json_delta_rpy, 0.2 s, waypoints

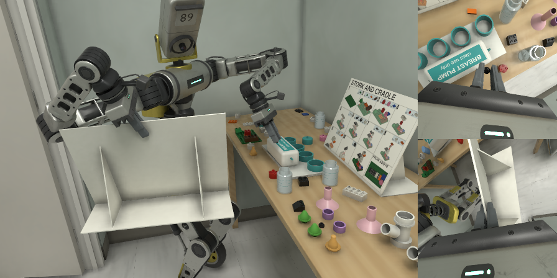R 219 -441 301, 12 45 -88, 50 -79 -34, 3. L 418 28 126, 46 -1 -89, -3 -100 -1, 15. Base. Camera 753 -1004 552, -48 80 -36, 87 49 -9

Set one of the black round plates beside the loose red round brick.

{"right": {"position": {"x": 0.4, "y": 0.4, "z": 1.9}, "rotation": {"roll": 0.2, "pitch": -0.2, "yaw": -0.4}, "grip": 0.00}, "left": {"position": {"x": -20.5, "y": -46.5, "z": -60.8}, "rotation": {"roll": -0.4, "pitch": 0.1, "yaw": -14.4}, "grip": 0.00}}
